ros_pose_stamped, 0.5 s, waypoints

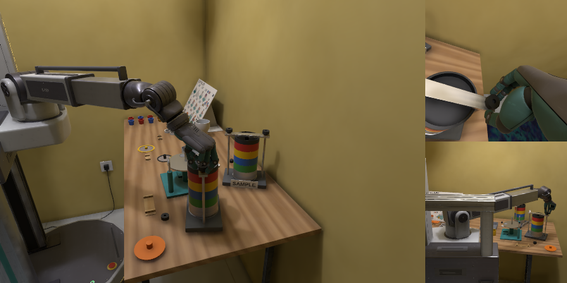R 480 -666 1015, -1 2 -100, 71 -71 -1, 27, tips 15 27 122, 24 71 123, 6 67 123, -8 30 72, -16 30 61. Base. Camera 204 -1240 1376, 43 80 -40, 88 -47 0
pose: {position: {x: 0.4798, y: -0.6655, z: 1.0151}, orientation: {x: -0.924, y: -0.383, z: 0.000, w: 0.008}}
gripper: {position: 0.0274}
thumb: {thumb_x: 0.0153, thumb_y: 0.0267, thumb_z: 0.1217}
index: {index_x: 0.0239, index_y: 0.0708, index_z: 0.1230}
middle: {middle_x: 0.0065, middle_y: 0.0675, middle_z: 0.1230}
ring: {ring_x: -0.0082, ring_y: 0.0298, ring_z: 0.0717}
little: {little_x: -0.0165, little_y: 0.0297, little_z: 0.0611}
base: {forward: 0.0000, left: 0.0000, turn_left: 0.000}

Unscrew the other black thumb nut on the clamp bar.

pose: {position: {x: 0.4814, y: -0.6652, z: 1.0160}, orientation: {x: -0.989, y: 0.151, z: 0.000, w: 0.003}}
gripper: {position: 0.0305}
thumb: {thumb_x: 0.0152, thumb_y: 0.0264, thumb_z: 0.1217}
index: {index_x: 0.0239, index_y: 0.0700, index_z: 0.1230}
middle: {middle_x: 0.0065, middle_y: 0.0694, middle_z: 0.1226}
ring: {ring_x: -0.0087, ring_y: 0.0308, ring_z: 0.0766}
little: {little_x: -0.0179, little_y: 0.0315, little_z: 0.0686}
base: {forward: 0.0001, left: -0.0003, turn_left: 0.000}
